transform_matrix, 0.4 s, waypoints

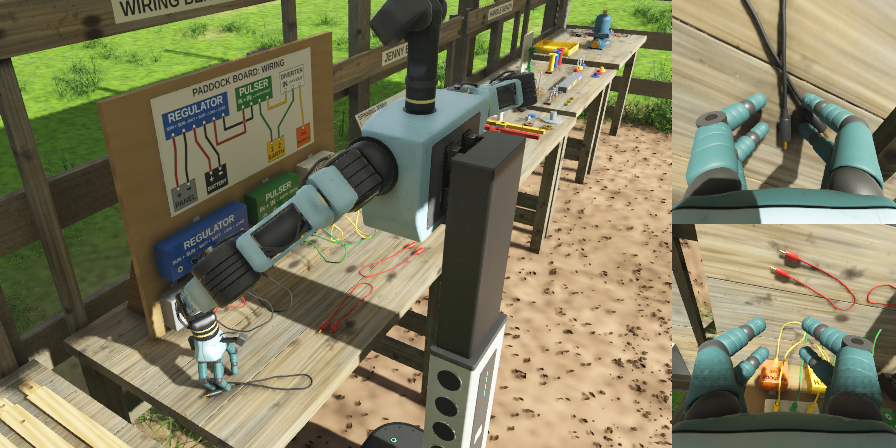R 298 -402 237, 6 2 -100, -18 98 1, 36, tips 19 -26 131, 19 26 131, -19 26 131, -19 -26 131. L 343 368 20, -16 -7 -98, -40 92 0, 36, tips 19 26 131, 19 -26 131, -19 -26 131, -19 26 131. Base. Camera -446 1030 992, 50 -72 -49, -83 -56 -2
right matrix: -0.982 -0.177 0.065 0.298 -0.176 0.984 0.018 -0.402 -0.067 0.006 -0.998 0.237; gripper: 0.036; thumb: 0.019 -0.026 0.131; index: 0.019 0.026 0.131; middle: -0.019 0.026 0.131; ring: -0.019 -0.026 0.131
left matrix: -0.901 -0.403 -0.159 0.343 -0.397 0.915 -0.068 0.368 0.173 0.002 -0.985 0.020; gripper: 0.036; thumb: 0.019 0.026 0.131; index: 0.019 -0.026 0.131; middle: -0.019 -0.026 0.131; ring: -0.019 0.026 0.131
base: 0.000 0.000 0.000

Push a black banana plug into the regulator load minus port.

right matrix: -0.982 -0.176 0.064 0.298 -0.175 0.984 0.016 -0.403 -0.066 0.004 -0.998 0.237; middle: -0.019 0.025 0.131; ring: -0.019 -0.025 0.131
left matrix: -0.912 -0.403 -0.081 0.336 -0.401 0.915 -0.034 0.373 0.088 0.002 -0.996 0.020; gripper: 0.020; thumb: 0.019 0.018 0.131; index: 0.019 -0.017 0.131; middle: -0.019 -0.019 0.131; ring: -0.019 0.018 0.131
